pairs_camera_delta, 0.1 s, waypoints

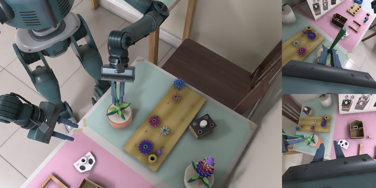R -215 117 872, 62 38 68, -27 93 -27, 30. L -83 21 997, -6 95 30, -99 -8 7, 14. Camera 1041, -2 -48 -88

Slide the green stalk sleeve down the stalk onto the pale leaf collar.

R: rotation rx=-0.4 ry=+0.1 rz=-0.3 | L: position x=+0 y=+2 z=+3 rotation rx=-0.1 ry=-0.4 rz=-0.2 grip=-2
